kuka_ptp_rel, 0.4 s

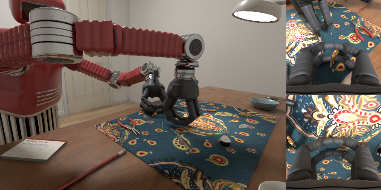R joints 118 32 -104 58 -77 88 -113, 717 -288 8, 0 0 -100, 75 -66 0, 0, tips 18 -6 131, 18 7 131, -18 6 131, -18 -6 131. L joints 82 2 -56 71 -98 60 -123, 647 -204 18, 8 -82 -56, -100 -10 0, 0, tips 18 6 132, 18 -5 132, -18 -11 131, -18 11 131. Torso joints 185. Camera 594 -757 222, 0 97 -25, 100 1 2

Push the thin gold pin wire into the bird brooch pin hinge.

R: PTP_REL {A1 -1.83, A2 -0.27, A3 -0.16, A4 -0.72, A5 -0.57, A6 -1.61, A7 -0.44}
R: GRIP(12.6)
R: SET_thumb({thumb_x 0.0, thumb_y -7.7, thumb_z 1.0})
R: SET_index({index_x 0.0, index_y 8.3, index_z 1.5})
R: SET_middle({middle_x 0.0, middle_y 8.1, middle_z 1.4})
R: SET_ring({ring_x 0.0, ring_y -8.0, ring_z 1.3})
L: PTP_REL {A1 0.03, A2 -0.12, A3 0.01, A4 -0.33, A5 0.09, A6 0.01, A7 -0.20}
